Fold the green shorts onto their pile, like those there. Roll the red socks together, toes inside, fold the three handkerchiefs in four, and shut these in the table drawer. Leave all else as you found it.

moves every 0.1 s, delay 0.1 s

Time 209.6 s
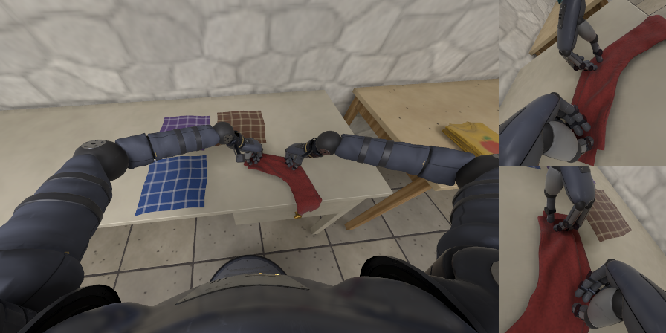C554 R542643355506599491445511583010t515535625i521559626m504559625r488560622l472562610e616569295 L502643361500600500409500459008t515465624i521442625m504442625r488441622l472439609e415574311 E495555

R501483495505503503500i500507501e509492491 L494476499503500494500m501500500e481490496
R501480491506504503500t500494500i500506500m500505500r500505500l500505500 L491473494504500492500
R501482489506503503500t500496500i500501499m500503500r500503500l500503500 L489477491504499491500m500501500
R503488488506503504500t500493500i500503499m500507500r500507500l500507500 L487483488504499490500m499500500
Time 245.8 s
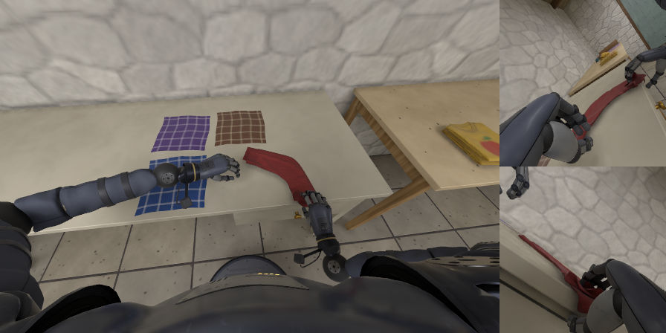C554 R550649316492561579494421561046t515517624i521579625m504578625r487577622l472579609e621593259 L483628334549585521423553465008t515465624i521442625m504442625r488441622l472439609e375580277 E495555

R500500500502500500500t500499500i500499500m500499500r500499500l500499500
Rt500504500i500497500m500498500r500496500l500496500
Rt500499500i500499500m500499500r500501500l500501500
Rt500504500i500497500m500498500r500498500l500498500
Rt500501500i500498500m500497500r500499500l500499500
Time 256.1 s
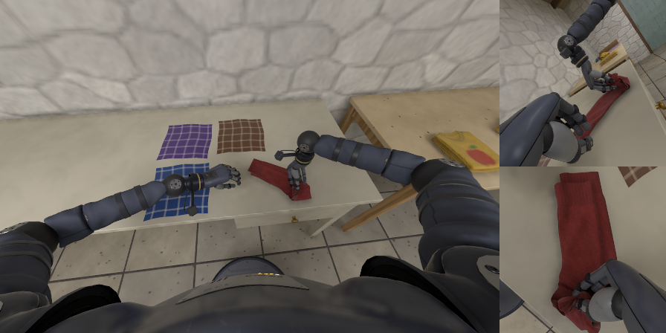C554 R546653335518579441478561576000t512544624i524555626m503558626r488549622l472551609e608580298 L483643334549585521423553465008t515465624i521442625m504442625r488441622l472439609e380594271 E495555

R500499499517500506500t503493500i497503499m501500499r500507500l500509500
R500499500516500505500i498501499m501498499r500506500l500505500e516495484
R500499500515500505500t503490501i498505499m501503499r500508500l500506500
R500500500515500505500t502492500r500506500l500506500
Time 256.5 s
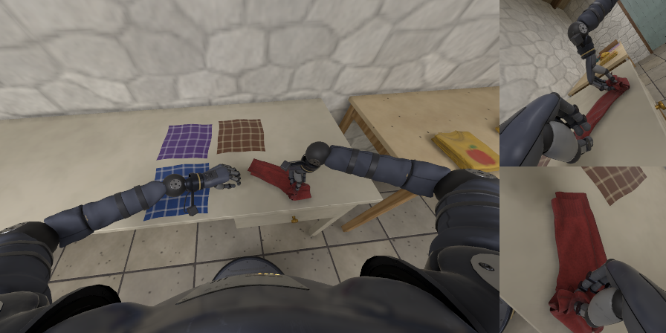C554 R546653336511592463474539589007t515536624i521558625m504558626r488557622l472558609e615578290 L484643334549585521423553465008t515465624i521442625m504442625r488441622l472439609e380594271 E495555

R500501500516500504500t501491500i499507500m501506500r500506500l500507500
R500501499515500504500t500496500i499506500m500506500r500504500l500506500
R500501499514500505500t499498500i499507500m500506499r500505500l500505500
R500501500513500504500t499498500i499507499m500507499r500505500l500505500
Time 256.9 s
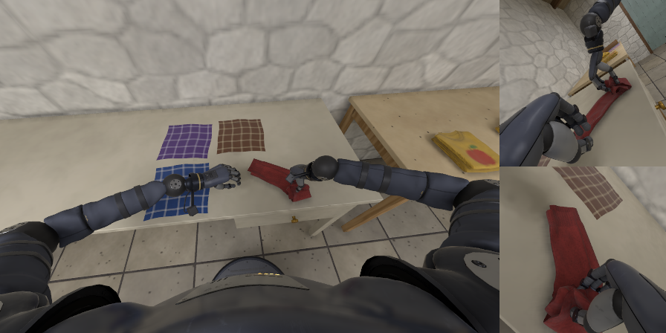C554 R546653336505599485472516595023t516528624i520566625m504566625r488564622l472566609e620579283 L483643334549585521423553465008t515465624i521442625m504442625r488441622l472439609e380594271 E495555

R500502501510500503500i500506500r500504500
R500501501508500503500t500496500i500506500m500506500r500504500l500504500
R500501501507500502500r500503500
R500501500505500501500t500495500i500505500m501505500r500504500l500505500
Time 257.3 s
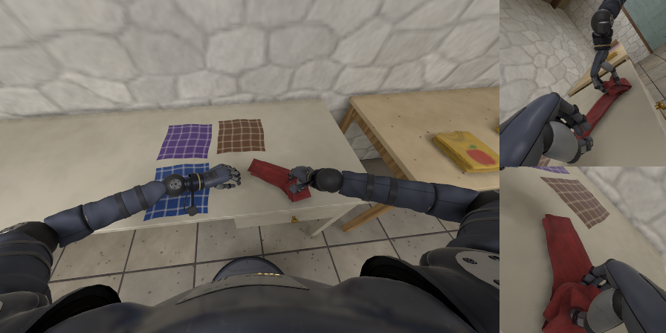C554 R546654337500600500472500596034t515525624i520574625m504573625r488570622l472571609e621580279 L483643334549585521423553465008t515465624i521442625m504442625r488441622l472439609e380594271 E495555

R499501500504500501500r500503500
R499501501503500501500t500495500i500504500m501504500r500504500l501504500
R500502501503500501500r500503500
R500502502504500502500t500495500i500503500m500503500r500505500l500504500
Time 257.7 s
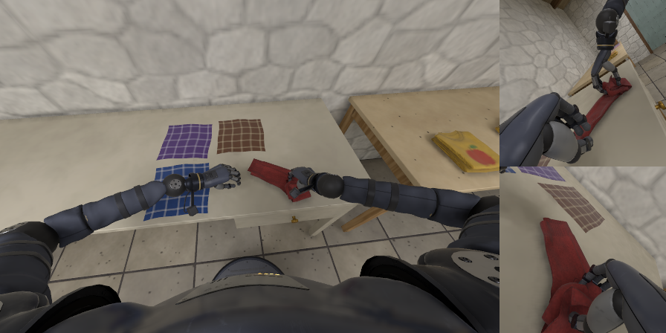C554 R545654338499600506472494596044t515520624i521578625m504578625r487574622l473576609e622581277 L483643334549585521423553465008t515465624i521442625m504442625r488441622l472439609e380594271 E495555

R500501501505501502500i500502501m500502501
R500500501506501501500t500496500i500504501m500503501r500504500l500505500
R500499501508500502500t500497500r500503500
R500499500511500504500t500495500i500504500m500503500r500504500l500504500
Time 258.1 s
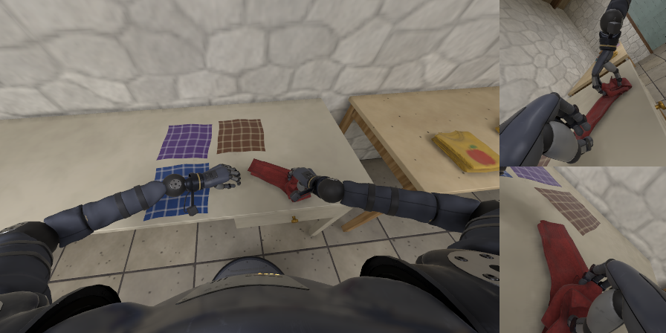C554 R545655339496599514473486595052t515515624i521582626m504582626r487579622l472582610e622582275 L483643334549585521423553465008t515465624i521442625m504442625r488441622l472439609e380594271 E495555

R500498499513500504500
R500497498513500504500e503503489
R500499499508500502500
R500500500i499500500
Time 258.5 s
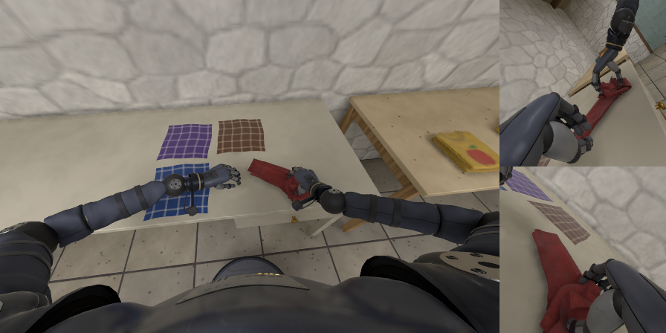C554 R545654339491595531474468591058t515512624i521585626m504584626r487582622l472585610e623584270 L483643334549585521423553465008t515465624i521442625m504442625r488441622l472439609e380594271 E495555

Ri499499500m500499500
Ri499498500
Rm500498499
Ri500498499
Rt500499501
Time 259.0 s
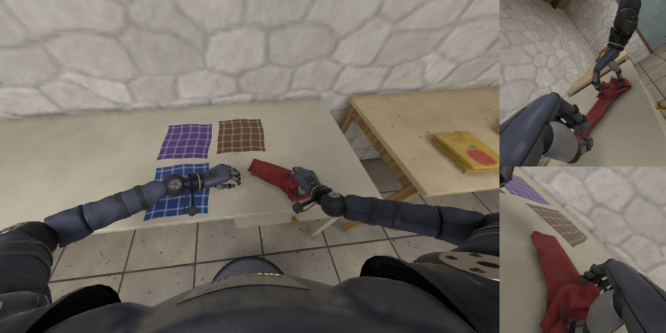C554 R545654339491594532474467591056t515511624i521582625m504582625r487582622l472585610e623584270 L483643334549585521423553465008t515465624i521442625m504442625r488441622l472439609e380594271 E495555

Rm501500500
hold
hold
R500495499503500501500t500497500i500502501m500503501r500503500l500503500
R501490498506500502500t501495500i500504501m500504501r500504500
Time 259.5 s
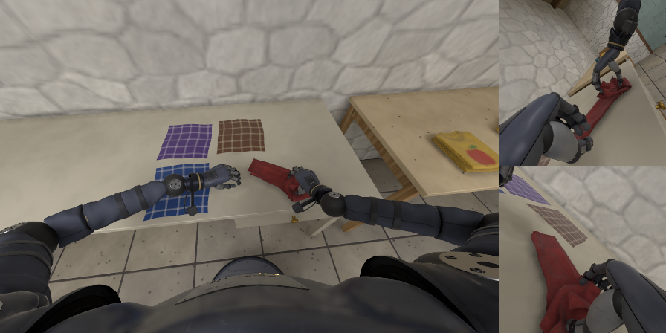C554 R545653339491594533474465590058t515510625i521583625m504583625r487583622l472586610e624584270 L483643334549585521423553465008t515465624i521442625m504442625r488441622l472439609e380594271 E495555

R503489494505500502500t501495499m500504500
R504490489503500501500t500497499i500501500m500501500r500499500l500499500
R505493485t500505500i500496500m500497500r500493500l500494500
R505496483t499503500i500498500m500498500r500499500l500500499
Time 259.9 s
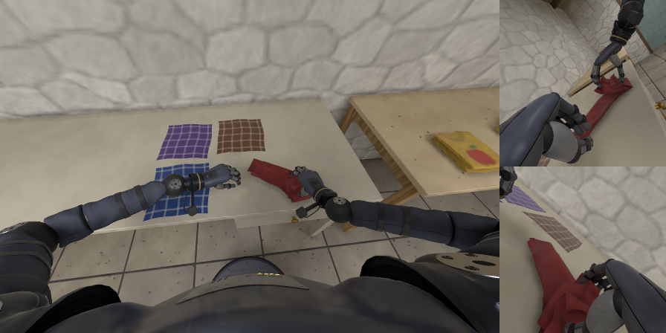C554 R546648335489592538474460588063t515507624i521585626m504585625r487583622l472585610e626581266 L483643334549585521423553465008t515465624i521442625m504442625r488441622l472439609e380594271 E495555

R506499481t500508500i500498500m500498500r500497500l500497499
R506500481t500509500i499496500m500498500r500498500
R506503482501500500500t500506500i499498500m500499500r500499500l500499500
R506506482502500501500t500497500i500502500m500502500r500504500l500504501
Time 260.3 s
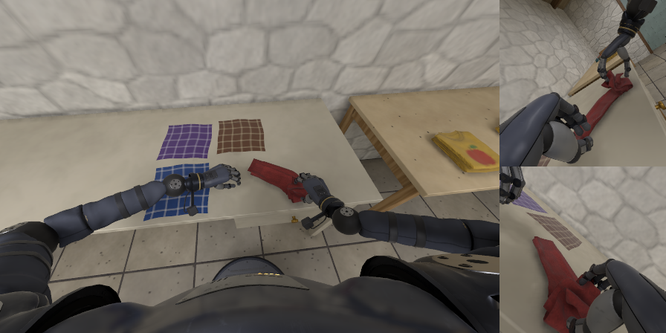C554 R549649327489592539474460588050t515516625i521581626m504582625r487580622l472582609e628578262 L483643334549585521423553465008t515465624i521442625m504442625r488441622l472439609e380594271 E495555

R505510484502500501500t500490500i500506500m500505500r500507500l501504501
R505513486502500501500m500505500r500506500l501505500
R504516490501500500500i500504500m500504500
R502518494498500499500t500499500i500500499m501500500r500499500l500501500
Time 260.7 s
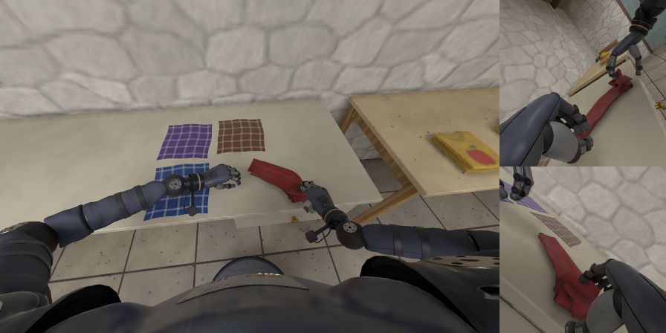C554 R551654321488590541475457587066t515507625i521587626m504588625r487587622l473589609e629579258 L483643334549585521423553465008t515465624i521442625m504442625r488441622l472439609e380594271 E495555

R501519497494500498500t500501500m500499500r500499500l500499500
R501518499493500498500
R500511500495500499500i500499500m500499500
hold
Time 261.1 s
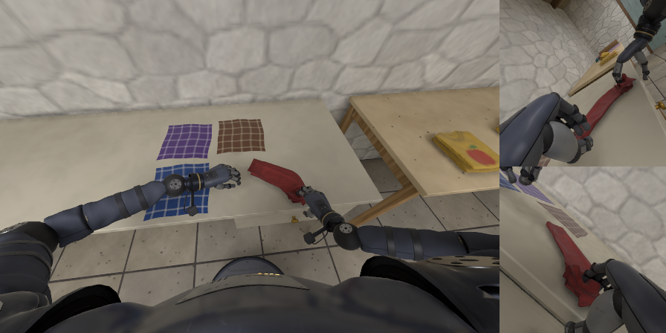C554 R551660320490593535474464590065t515508625i521587625m504587625r487586622l473588609e627581259 L484643334549585521423553465008t515465624i521442625m504442625r488441622l472439609e380594271 E495555

Rm501498500
Ri499497501
Rt500503500i500495501m500496500r500497500l500498500
R500504498502501500500t500507500i500494501m500498500r500495500l500495500
R501504496504502501500t500502500i500496500m500497500r500497500l500497500
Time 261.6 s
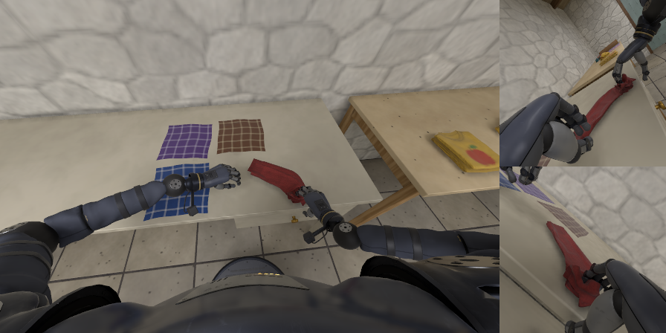C554 R551660320490593536475462589060t515511625i521586625m504586625r487584622l473585609e627582259 L484643334549585521423553465008t515465624i521442625m504442625r488441622l472439609e380594271 E495555

R501504494505503501500t500502500i500495500m500495500r500497500l500498500
R501504494506503502500t500503500i500498500m500499500l500499500
R500503494507503502500t501515498i499492500m500496500r500498500 L500500500
R500503494507503502500t500504500i500495500m500495500r500495500l500496500
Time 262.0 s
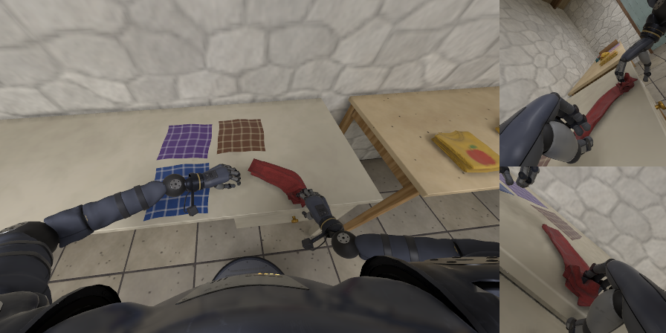C554 R551661318489588546480453586053t516517624i521585625m504584625r487581622l473583609e626585256 L484643334549585521423553465008t515465624i521442625m504442625r488441622l472439609e380594271 E495555

R500503494508503502500t499500500i500495500l500496500
R500502494508502502500i500495500m500495500e495509498
R500502496505501501500m500495500
Ri500495500
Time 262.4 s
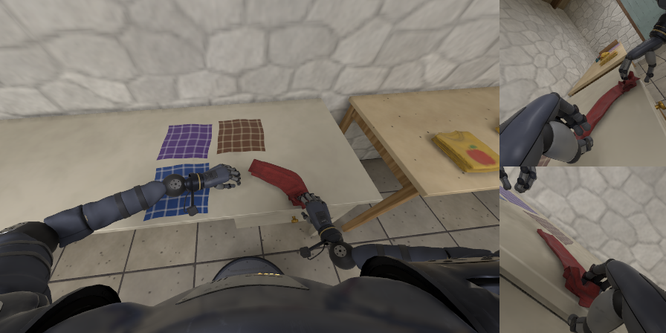C554 R551661317489583555484444581047t515517624i521580626m504579625r487577622l473579609e625589255 L483643334549585521423553465008t515465624i521442625m504442625r488441622l472439609e380594271 E495555

Rt500504500i500498500m501499500r500497500l500497500
Rt501511498i500494499m501497499
R500500499500501500500t500502500i500495500m500496500
R501501499503501500500i500495500m500496500
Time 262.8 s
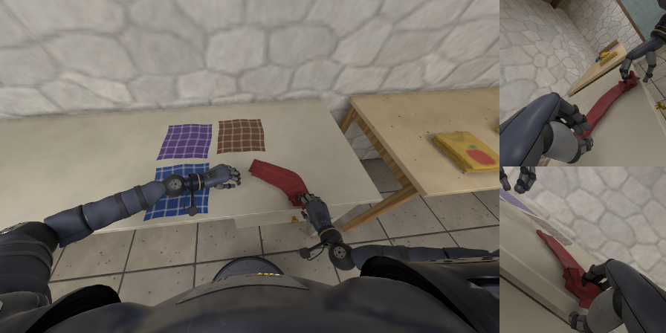C554 R551661317489582556484443581038t515524623i521578625m504576625r487575622l473576609e624589255 L483643334549585521423553465008t515465624i521442625m504442625r488441622l472439609e380594271 E495555

R501502498506500501500t500501500i499498500m500499500r500497500l500498500
R501502497508500502500t501514497i499492499m500497499l500497500
R501502497510500502500t500503500i500495500m500495500r500496500l500496500
R501502498510500502500i500495500m500495500r500497500l500497500
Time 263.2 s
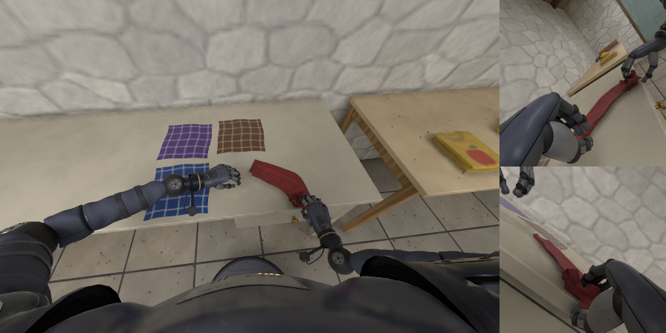C554 R551661316487575565485434574029t516530623i521574625m504573625r487572622l473573609e623592254 L483643334549585521423553465008t515465624i521442625m504442625r488441622l472439609e380594271 E495555

R501501500507500502500t499497502i500495500m500495500r500495500l500496500
R501498501499500500500i500494500m500494500
R500496502491500498500t500503500i500494500r500496500l500496500
R500495503486500497500i500493500m500495500
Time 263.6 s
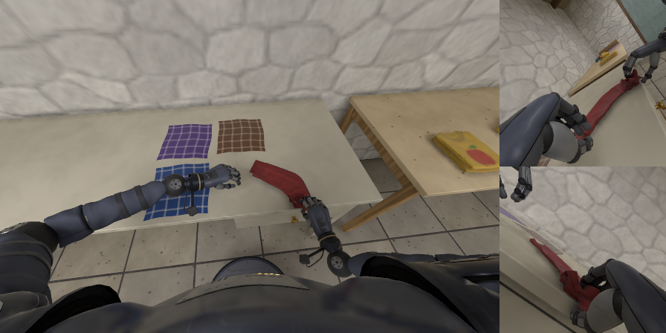C554 R552661316487575565486434574028t515527625i521570626m504568626r487567622l473569609e623591254 L483643334549585521423553465008t515465624i521442625m504442625r488441622l472439609e380594271 E495555

R500494503484500497500t501508498i500495499m500497499r500496500l500496500
R500494503484500496500t501508498i499495498m500497498r500496500l500496500
R499494504484500496500t500507499m500498499
R499493506484500497500t500505499i500497499l500498500
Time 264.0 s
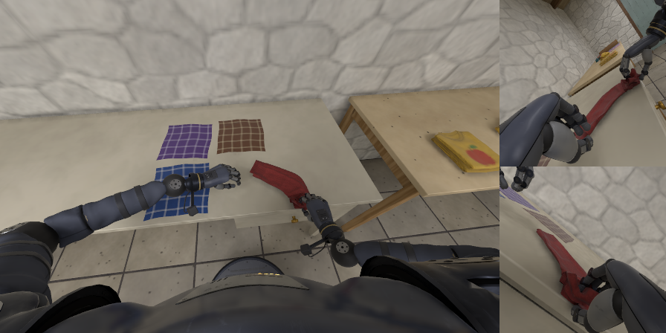C554 R552659317492589545483454587018t516532623i521566625m504565624r487562622l472564609e626585256 L483643334549585521423553465008t515465624i521442625m504442625r488441622l472439609e380594271 E495555

R499493505486500497500t500504499
R499495503491500498500i500498500r500499500
Rt500503499i500498500m500499500
Rt499496502i500500501m500498501r500501500l500502500
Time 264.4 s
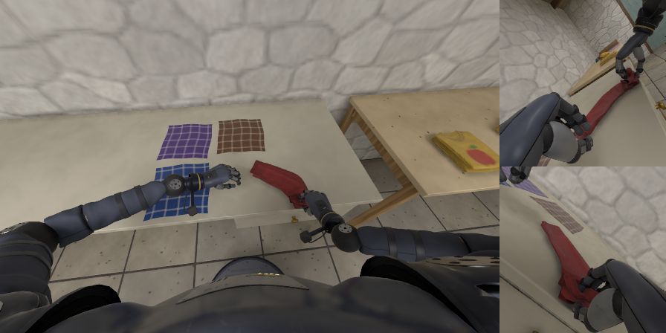C554 R551657318494595532482467593014t516536622i521564625m504564625r487561622l472563609e628581259 L483643334549585521423553465008t515465624i521442625m504442625r488441622l472439609e380594271 E495555

Rt500501500i500499500m500499500r500499500l500499500
Rt501513496i499493498m501496499l500498500
Rt500498501i500498500m500499500r500501500l500501500
Rt500493502
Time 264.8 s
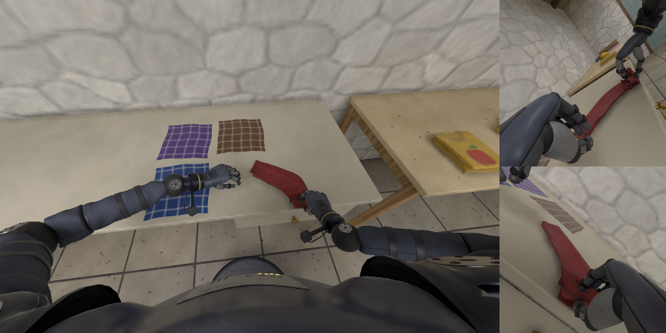C554 R551657318494594532482467593008t515539622i521562625m504562625r487561622l472563609e627581259 L483643334549585521423553465008t515465624i521442625m504442625r488441622l472439609e380594271 E495555

Rt499490503i500500501
R500499501t500498500i500501500r500497500l500496500
R500497503499500500500t500506499i500498500m500499500r500495500l500495500
R500496504t500504500m500498500r500497500l500497500
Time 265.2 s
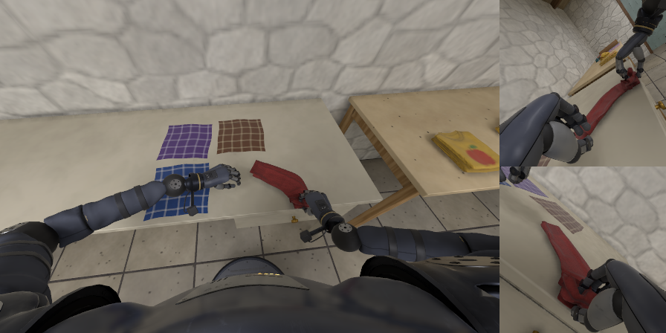C554 R551656318494595532482468593015t515532624i521562625m504562625r487560622l472561609e628581259 L483643334549585521423553465008t515465624i521442625m504442625r488441622l472439609e380594271 E495555

R499497503t500504500i500496500m500495500r500494500l500494500
R499498502t500504500i500495500m500495500r500494500
Rt500505500i500495500m500495500r500494500l501494500
Rt500505500i500495500m500494500r500494499l501494500
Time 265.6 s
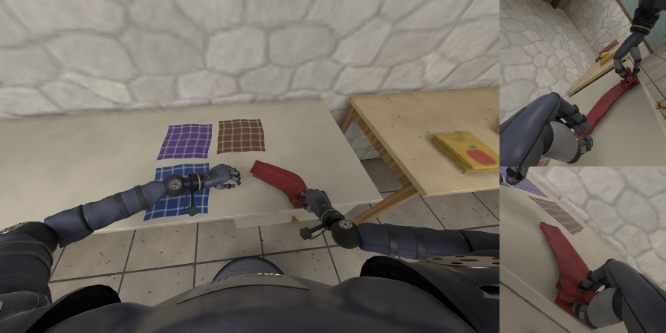C554 R551655319494595531482468593007t515536625i521558626m504558626r487553622l472555610e628581259 L483643334549585521423553465008t515465624i521442625m504442625r488441622l472439609e380594271 E495555

Rt500506500i500494500m500494500r500494499l500494500
Rt500505499i500493499m501493499
Rt500503499i500491499m501492499
Ri499491498m501491498
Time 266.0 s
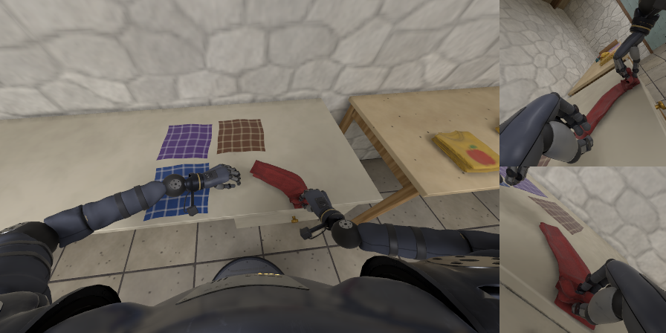C554 R551655319494595531482468593005t515534626i522555627m504554627r487548621l472550610e628581259 L483643334549585521423553465008t515465624i521442625m504442625r488441622l472439609e380594271 E495555

Rt501513497i499494498m500495497
R500499500t501521494i499492497m500495496
R500495499498500500500t502528491i499489496m501493496
R500490499496500499500i499489496m501492496
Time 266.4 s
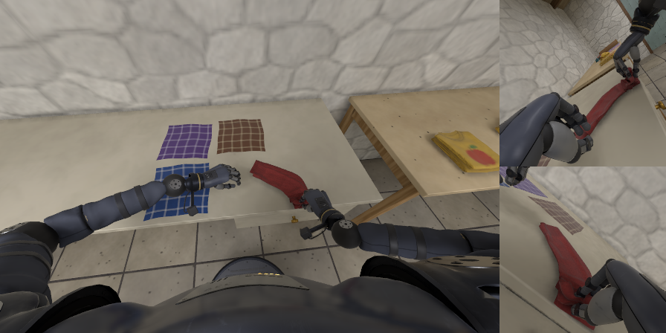C554 R551654319494595530482469593004t515534626i522552626m504553627r487547621l472549610e628580259 L483643334549585521423553465008t515465624i521442625m504442625r488441622l472439609e380594271 E495555

R500488498496500499500t502527491
R500488498496500499500
R500488498495500499500t502527491m501491496
R500488498495500499500
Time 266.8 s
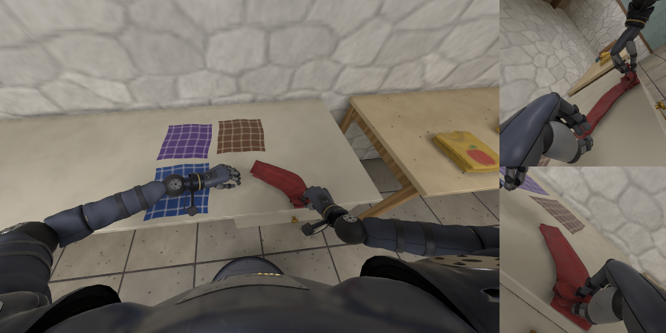C554 R551649318495597524481476595004t515534626i522552626m504553627r487547621l472549610e629576260 L483643334549585521423553465008t515465624i521442625m504442625r488441622l472439609e380594271 E495555

R501488498495500499500i498488496
R500488497495500499500
R500488497495500499500
R501490496495499499500t502527491
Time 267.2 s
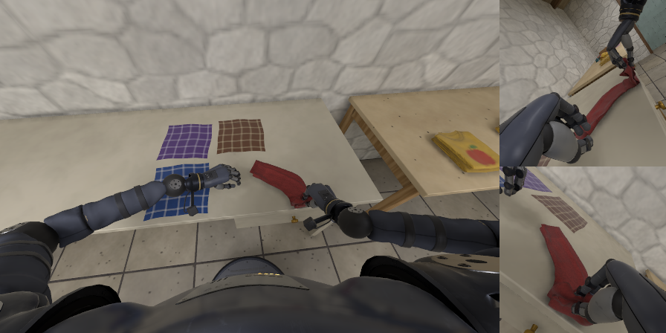C554 R551644317497599516481483597004t515535626i522553626m504554627r487547621l472549610e630573261 L483643334549585521423553465008t515465624i521442625m504442625r488441622l472439609e380594271 E495555

R500494498i498487495
hold
Rm500490495
hold
hold
